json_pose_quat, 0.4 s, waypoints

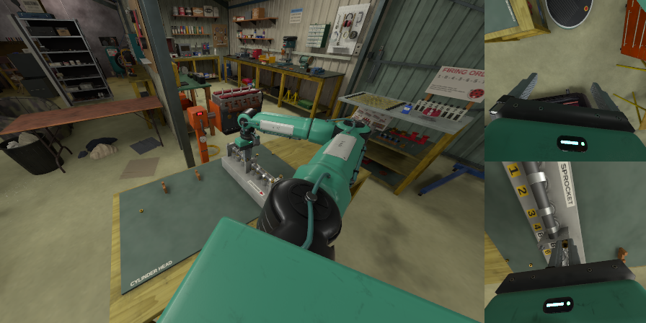R 333 -678 180, 0 0 -100, 55 83 0, 12. L 378 296 575, -1 0 -100, -57 82 1, 110. Base. Head -66 38. Camera 89 -80 669, 32 -71 -62, -91 -41 0
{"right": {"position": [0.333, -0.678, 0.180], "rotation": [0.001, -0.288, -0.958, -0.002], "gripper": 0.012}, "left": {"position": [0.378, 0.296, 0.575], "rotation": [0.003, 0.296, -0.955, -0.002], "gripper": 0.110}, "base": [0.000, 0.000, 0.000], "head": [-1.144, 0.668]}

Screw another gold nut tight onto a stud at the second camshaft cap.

{"right": {"position": [0.334, -0.678, 0.181], "rotation": [0.001, -0.352, -0.936, -0.001], "gripper": 0.000}, "head": [-1.142, 0.668]}
